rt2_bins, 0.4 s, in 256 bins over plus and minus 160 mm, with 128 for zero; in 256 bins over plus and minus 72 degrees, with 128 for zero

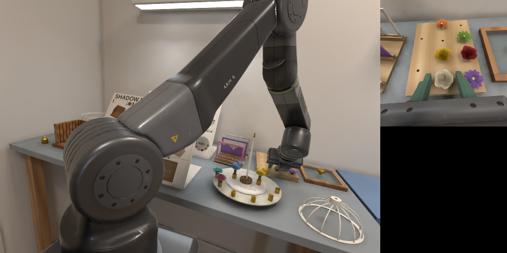R 631 -341 842, 73 -1 -68, 0 -100 1, 46. Base. Camera -157 -173 1162, 93 26 -25, 29 -95 9

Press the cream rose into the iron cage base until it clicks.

0 128 128 128 128 128 128 155 128 128 128
